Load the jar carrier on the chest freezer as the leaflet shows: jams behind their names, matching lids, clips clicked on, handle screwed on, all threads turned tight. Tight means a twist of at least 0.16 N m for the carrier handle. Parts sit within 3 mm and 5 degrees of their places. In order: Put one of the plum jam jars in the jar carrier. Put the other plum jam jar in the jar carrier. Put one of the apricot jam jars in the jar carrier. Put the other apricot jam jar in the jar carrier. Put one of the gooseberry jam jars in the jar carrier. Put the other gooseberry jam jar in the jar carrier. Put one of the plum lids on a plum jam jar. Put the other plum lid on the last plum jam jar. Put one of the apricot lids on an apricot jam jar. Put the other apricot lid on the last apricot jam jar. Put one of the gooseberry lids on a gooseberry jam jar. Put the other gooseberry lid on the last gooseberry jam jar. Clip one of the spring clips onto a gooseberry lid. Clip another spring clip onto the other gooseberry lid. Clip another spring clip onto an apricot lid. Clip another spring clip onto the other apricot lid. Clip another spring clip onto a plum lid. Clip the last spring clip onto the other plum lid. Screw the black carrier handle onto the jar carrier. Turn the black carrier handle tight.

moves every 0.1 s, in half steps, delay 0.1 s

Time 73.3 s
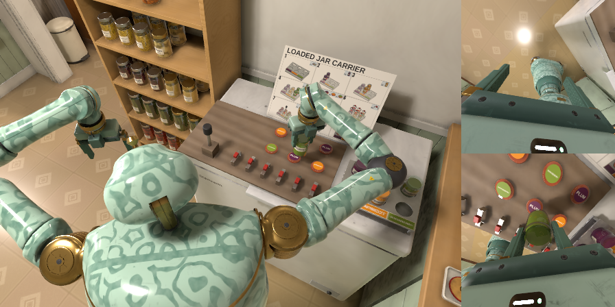C553 R556709415500600501597500524051e592664352 L399683388499600500600501510110e342642347

R586470439
R586470439498498499500
R586472439
R586472439
R586470439
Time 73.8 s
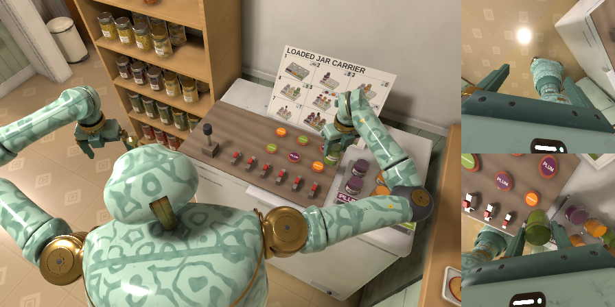C553 R582701397500600501597500525051e600666327 L399683388499600500600501510110e342642347

R584470439
R586472439498498499500
R588472437e499490445
R588476437e498478446
R588480437e495466449
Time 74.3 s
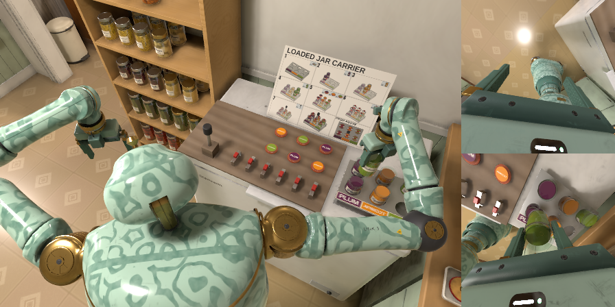C553 R603695382500600500597500526051e601666314 L399683388499600500599501510110e342642347

R588492437e492464450
R585508441e492476457
R579532445
R568556452
R546572466500498500500
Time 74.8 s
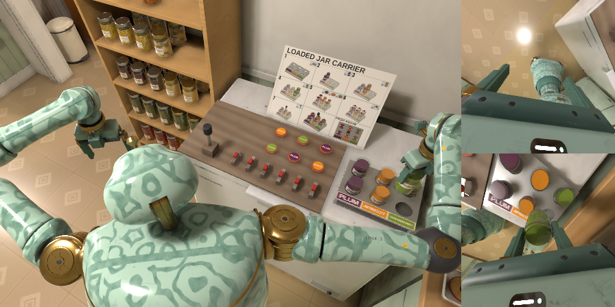C553 R628698365500600500596500526051e599661300 L399683388499600500599501510110e342642347

R527578480
R510564490e499526492
R504544495e499522494
R498520499
R498504499
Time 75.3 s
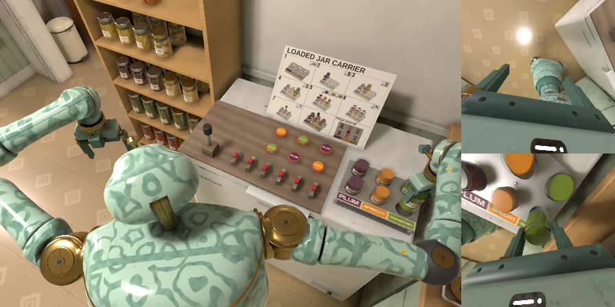C553 R634715361500600500596500527051e598666298 L399683388499600500599501510110e342642347

hold
hold
R500508500
R501520498
R501534498
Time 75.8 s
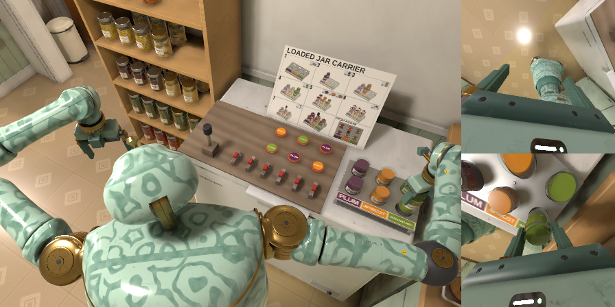C553 R634718361500600500596500527051e598667298 L399683388499600500600501510110e342642347

R500540500
R500538500
R500528500
R498516499
R498506499500500500516
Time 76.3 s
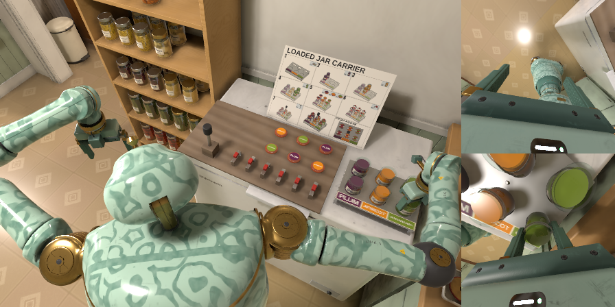C553 R634727361500600500596500527051e598669298 L399683388499600500600501510110e342642347

R498502499
hold
hold
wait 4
R500498497
hold
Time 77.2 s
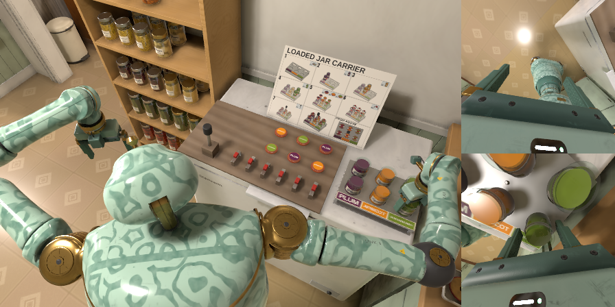C553 R634727361500600500596500527067e598669298 L399683388499600500600501510110e342642347

R501500498
hold
hold
R498476499e498504496
R498450499
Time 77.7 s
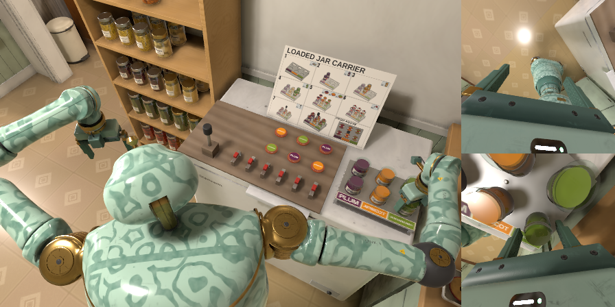C553 R634726361500600500596500527067e598670297 L399683388499600500600501510110e342642347

R500426500
R493410505500498500503
R473412520
R451426535e503482518
R430460551e505498525
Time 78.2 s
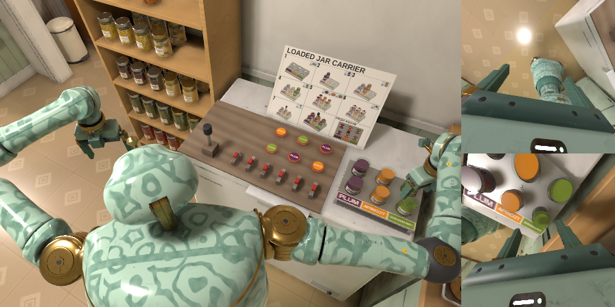C553 R630706364500600500596500528070e599664298 L399683388499600500599501510110e342642347

R416496561e508508535
R412518563e506514534
R409526563e507516542
R409528563
R411526561
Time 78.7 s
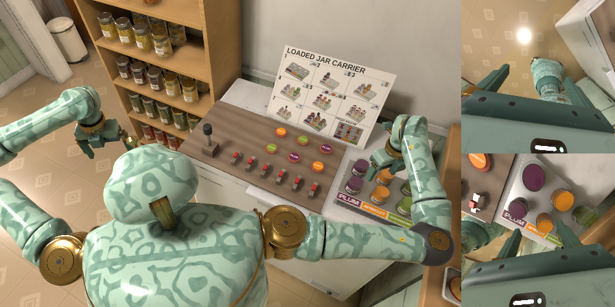C553 R605708382500600500596500528070e600666310 L399683388499600500600501510110e342641347

R411528561
R411528564
R411528564
R414528561
R412526560
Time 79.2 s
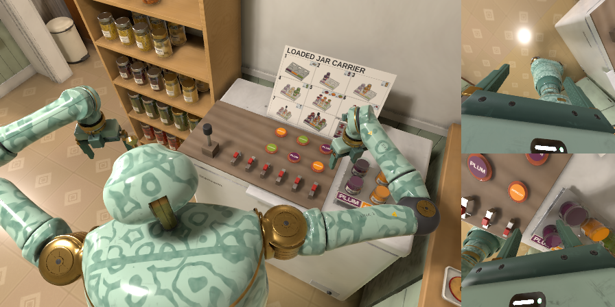C553 R581715399500600500596500528070e600666329 L399683388499600500600501510110e342642347

R411528561
R411528564
R415530562
R422532557
R432536548
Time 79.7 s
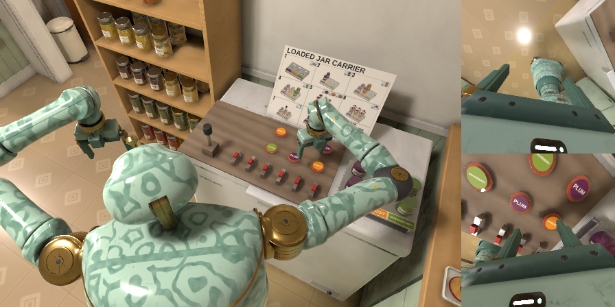C553 R560723414500600499596500528070e594667347 L399683388499600500600501510110e342642347

R452536533
R472532518
R488520508
hold
hold
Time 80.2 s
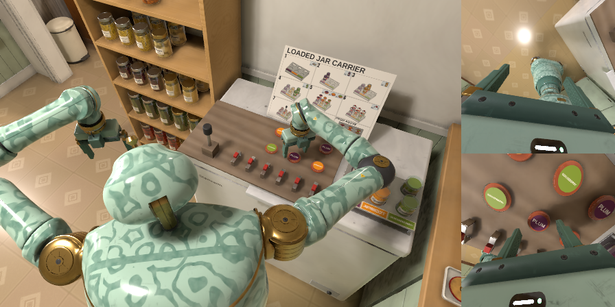C553 R550730420500600500596500528070e588671358 L399683388499600500600501510110e342642347

hold
R503514500
R503528500
R500532500
R500526500
R501516498
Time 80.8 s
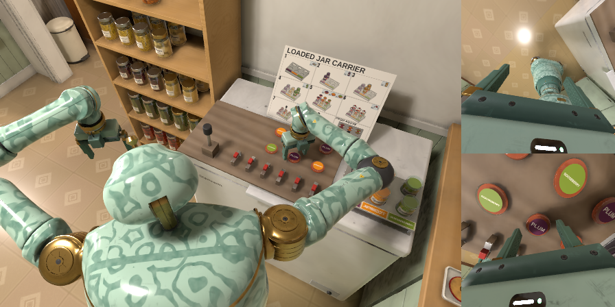C553 R551736421500600500596500528070e588673358 L399683388499600500599501510110e342642347

R500506500
hold
hold
R501500498500500500467
hold
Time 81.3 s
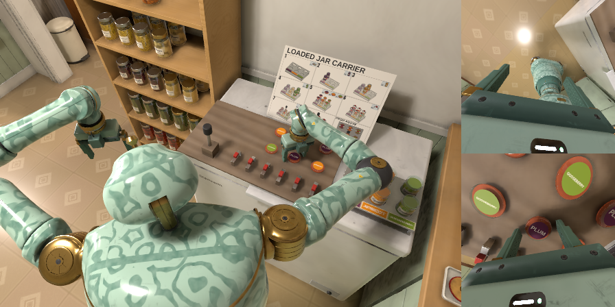C553 R551738421500600500596500528070e588674359 L399683388499600500600501510110e342642347

hold
hold
hold
hold
R505480497
R514462493
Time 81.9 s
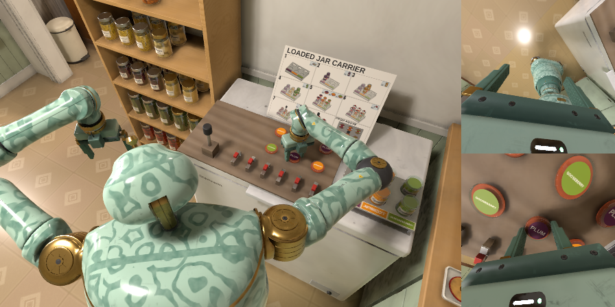C553 R551737421500600500596500528050e588674358 L399683388499600500600501510110e342642347

R536454485
R556450476
R571450470
R578454468
R581458468
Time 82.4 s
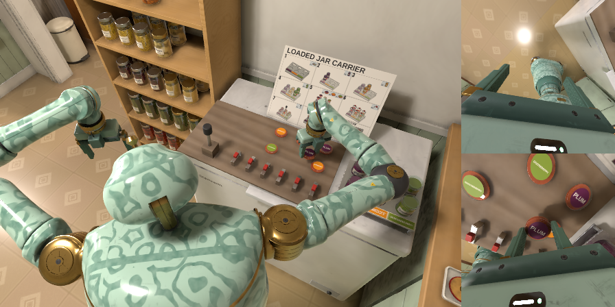C553 R565725415500600500596500528050e593669350 L399683388499600500600501510110e342642347

R582460466
R585460466
R585462466
R584466468
R584468468
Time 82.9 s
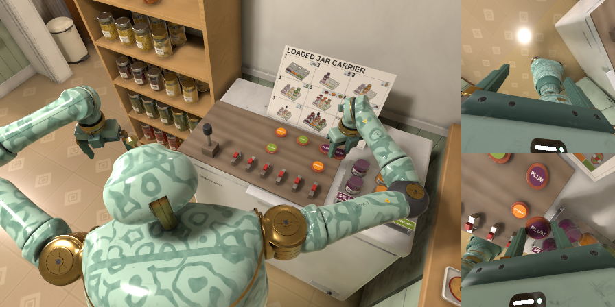C553 R590713405499600500596501528050e599666333 L399683388499600500600501510110e342642347

R581478468
R574490470
R552506478
R529518487
R512514495
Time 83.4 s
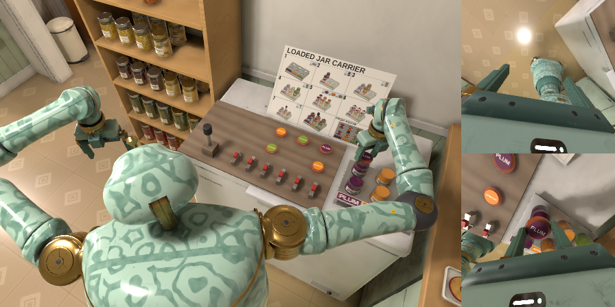C553 R606712399499600500596501528050e600666327 L399683388499600500599501510110e342642347

hold
hold
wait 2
R499508502
R497518503
R497522503
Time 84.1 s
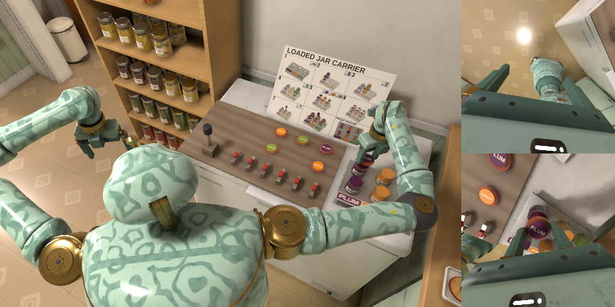C553 R606714399500600500596500528050e600666327 L399683388499600500600501510110e342642347

R500522500
R500516500
R500508500501502498514
hold
R500500497500500500500
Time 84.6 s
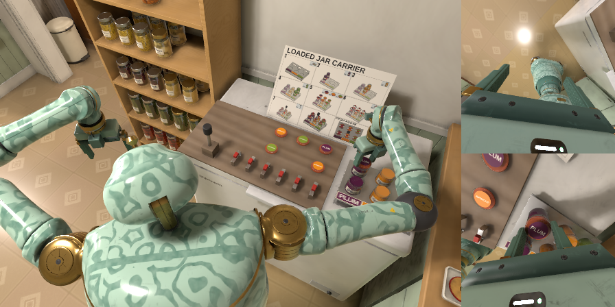C553 R606719400500600500596500527064e600666327 L399683388499600500600501510110e342642347

hold
hold
hold
R499480502
R497460503500500500506
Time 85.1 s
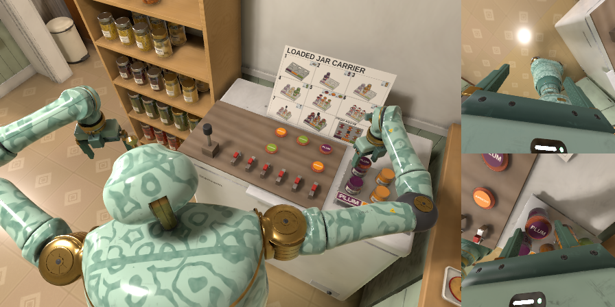C553 R606718399500600500596500527064e600666327 L399683388499600500600501510110e342642347

R489444514
R479440529
R465468549
R454504563
R451532566
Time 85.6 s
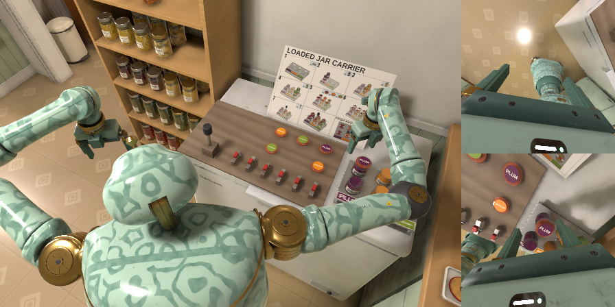C553 R599708409500600500596500527070e598666338 L399683388499600500599501510110e342642347

R451546563e482504560
R455554558
R456554557
R461558551
R467554543
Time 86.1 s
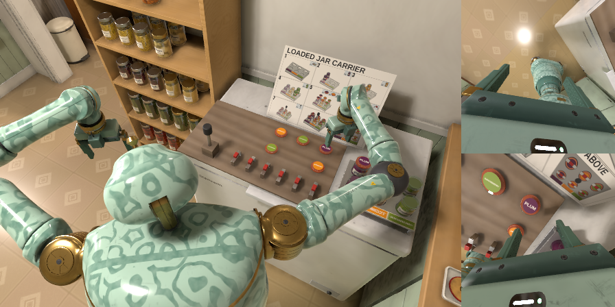C553 R586722425500600499596500527070e591669353 L399683388499600500599501510110e342642347

R477546528
R487534515
R495520506
hold
hold
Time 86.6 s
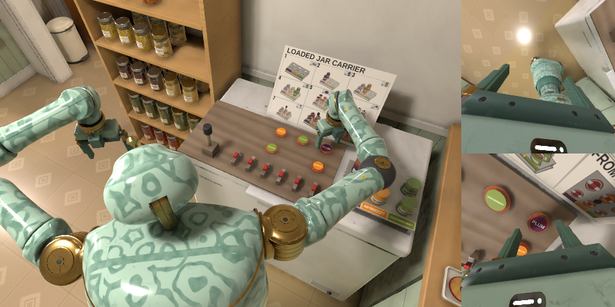C553 R583730430500600500596500527070e589671358 L399683388499600500600501510110e342642347

hold
R501514498
R501528496
R501530496
R501526498
R500516500
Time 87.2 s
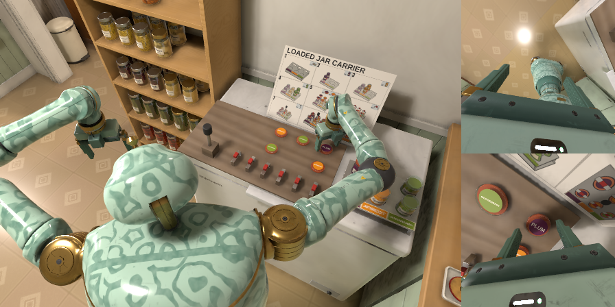C553 R583736429500600500596500527070e589674357 L399683388499600500600501510110e342642347

R500508500
hold
hold
R498498499502500501468
hold
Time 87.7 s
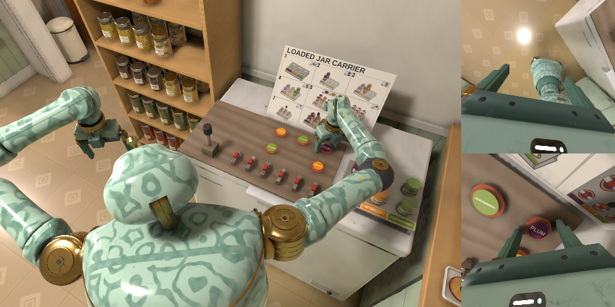C553 R583738430500600500596500527068e589674357 L399683388499600500599501510110e342642347

hold
hold
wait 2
R501478498
R502452494
R505430478
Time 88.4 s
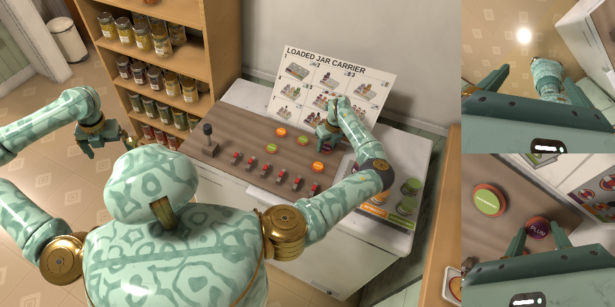C553 R583734429500600501596500527050e589672356 L399683388499600500600501510110e342642347

R509420464498500499500
R515422440
R521432421
R525446407
R526460399
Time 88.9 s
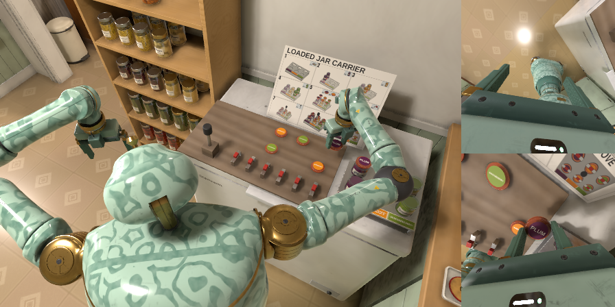C553 R587715415501600501596499527050e597667340 L399683388499600500600501510110e342642347

R525470397
R525478397
R526490402
R523502413e503510414
R515516437499500502500e498510439
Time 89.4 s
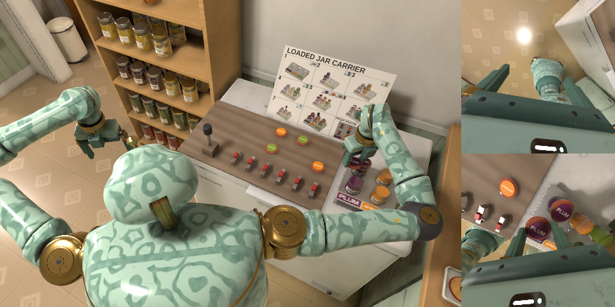C553 R595709388501600501596499527050e601667314 L399683388499600500600501510110e342642347

R508524465
R503518487
R501506496
hold
hold
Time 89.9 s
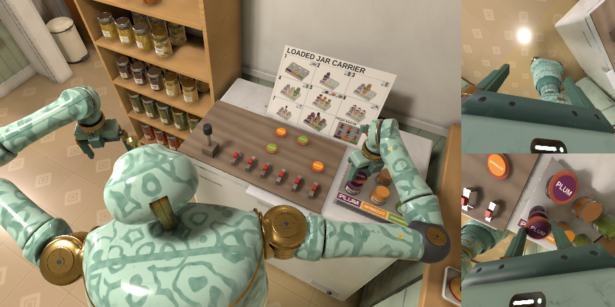C553 R596713382500600500596500527050e600667309 L399683388499600500599501510110e342642347

R500508500
R500516500
R500522500
R500522500
R500514500
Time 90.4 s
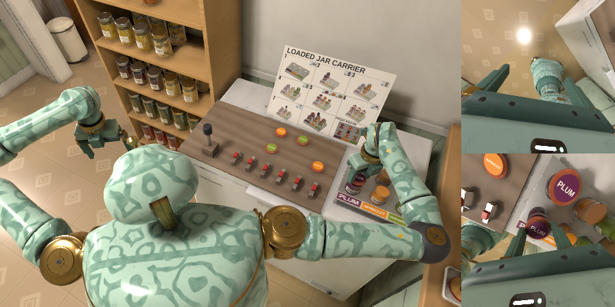C553 R597717382500600500596500527050e600667309 L399683388499600500600501510110e342642347

R501506498500500500514
hold
R498500499
hold
hold
